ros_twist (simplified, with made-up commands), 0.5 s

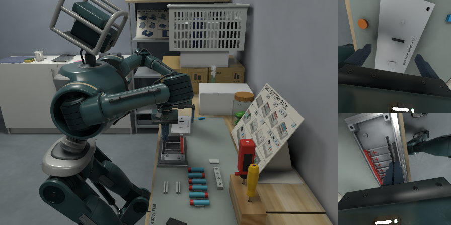R 295 65 84, 0 -1 -100, -100 0 0, 2. L 366 335 47, 0 0 -100, 100 -5 0, 110. Base. Camera 355 -1007 643, -4 92 -38, 100 3 -1

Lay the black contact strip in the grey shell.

right_twist: {linear: {x: -0.003, y: 0.039, z: -0.036}, angular: {x: 0.00, y: 0.00, z: 0.00}}
right_gripper: {position: 0.000}
left_twist: {linear: {x: 0.000, y: 0.000, z: 0.000}, angular: {x: 0.00, y: 0.00, z: 0.00}}
left_gripper: {position: 0.110}
cmd_vel: {linear: {x: 0.000, y: 0.000}, angular: {z: 0.000}}
